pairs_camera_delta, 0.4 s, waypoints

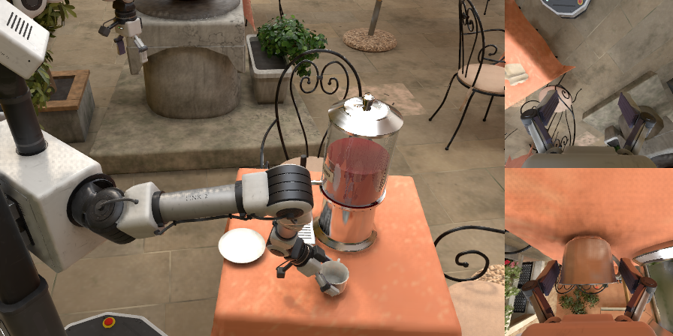R 229 312 1299, 70 56 45, -2 -61 79, 96. L -394 -362 1504, -1 79 61, -80 -38 47, 96. Camera 1082, 1 -79 -61

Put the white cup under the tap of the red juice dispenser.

R: position x=+3 y=+2 z=+1 rotation rx=+0.0 ry=-0.1 rz=+0.0 | L: position x=+0 y=+0 z=+0 rotation rx=+0.0 ry=+0.1 rz=-0.1
